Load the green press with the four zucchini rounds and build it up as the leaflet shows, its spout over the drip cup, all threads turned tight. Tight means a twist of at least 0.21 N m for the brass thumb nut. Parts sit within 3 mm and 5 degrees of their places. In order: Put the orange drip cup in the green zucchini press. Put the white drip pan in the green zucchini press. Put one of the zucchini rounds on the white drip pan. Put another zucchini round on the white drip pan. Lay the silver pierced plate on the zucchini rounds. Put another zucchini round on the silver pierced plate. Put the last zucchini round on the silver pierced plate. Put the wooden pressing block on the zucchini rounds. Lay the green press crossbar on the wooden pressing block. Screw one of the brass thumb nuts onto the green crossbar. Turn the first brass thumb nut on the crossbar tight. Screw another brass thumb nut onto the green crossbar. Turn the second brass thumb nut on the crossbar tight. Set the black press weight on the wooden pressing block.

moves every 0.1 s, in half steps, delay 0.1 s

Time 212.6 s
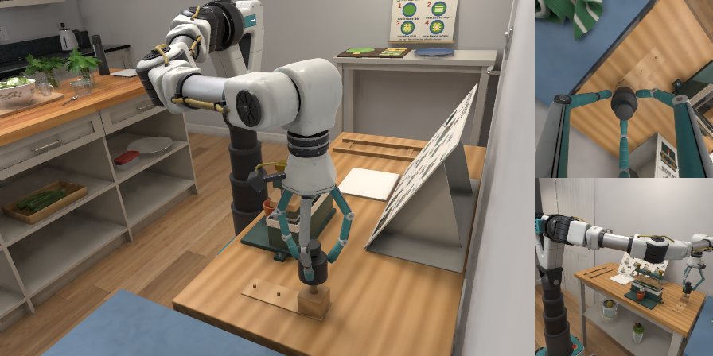C527 R510611384500600500525500597051t500468699i527516699m473516699e449541450

Rt500504500i496498500m504498500
Rt500504500i500501500m500500499
Rt500504499i494496498m507496498
Rt500514496i480488494m520488494
Rt500523492i468481488m533481488
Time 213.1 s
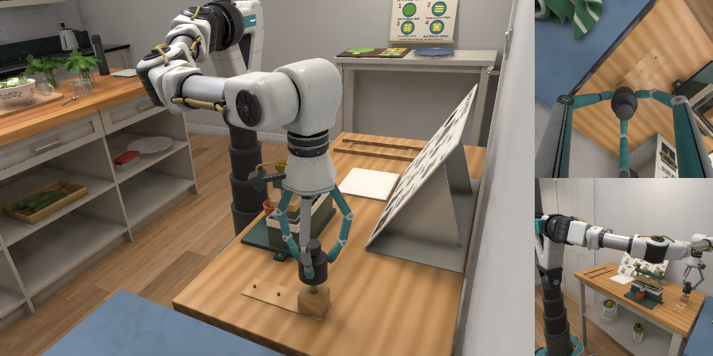C527 R510610384500600500525500597047t500471699i526515700m474515699e449541450

R499490504t500527491i465480486m536480486
R499480504t500526492
R499456504i465480486m535479486
R499424504t500524493
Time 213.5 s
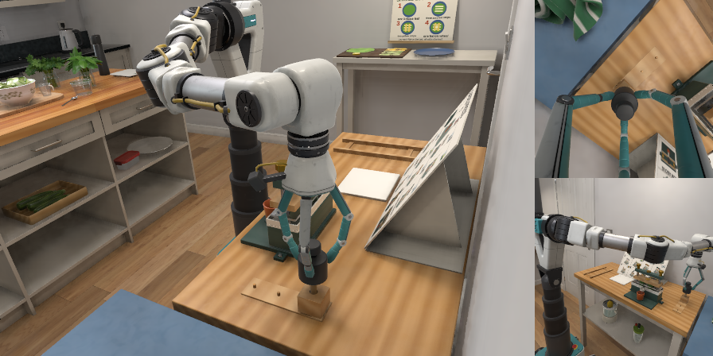C527 R510611384500600500525500597043t500474698i525514699m475515699e449541450

R500396518
R499374541
R501374572
R500380598e453470502
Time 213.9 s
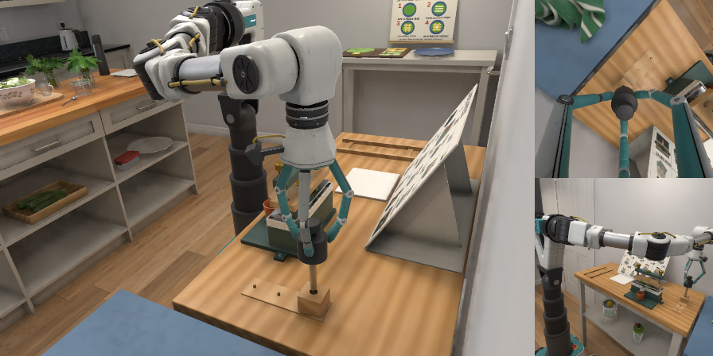C527 R510598385500600500525500597043t500473698i524514699m475514699e447537450

R500396616e449474504
R499406626
R500414632
R500418635
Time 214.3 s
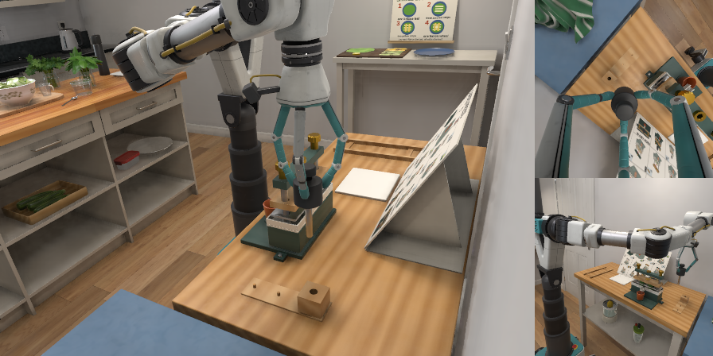C527 R511582399500600499525501597043t500473698i524514699m475514699e438532450

R501420636
R500422638
R501426636i465481486m536480486
R501434633
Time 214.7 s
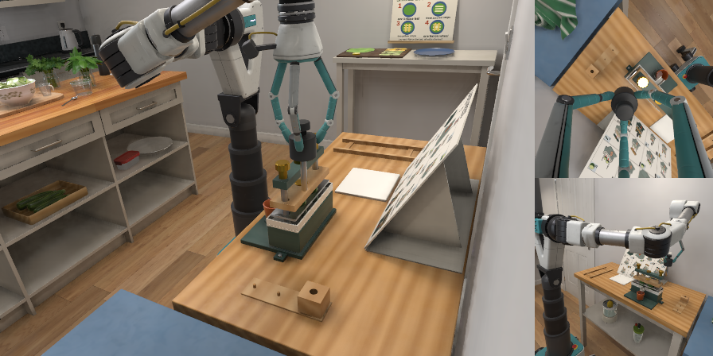C527 R511569423500600499525501597043t500473698i524514699m475514699e433531451

R500454619
R500478598
R501498567e485488505
R500506537
